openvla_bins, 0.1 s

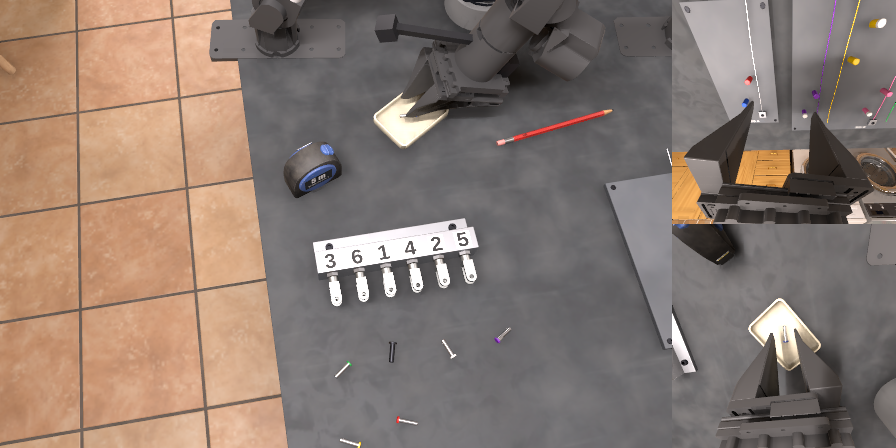R 100 -162 802, -35 39 85, -18 -92 35, 27. L 508 -6 659, 1 39 92, 100 7 -4, 75. Camera 728, -1 -36 -93

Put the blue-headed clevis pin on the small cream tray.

129 124 117 127 130 127 151 128 128 128 128 128 128 255
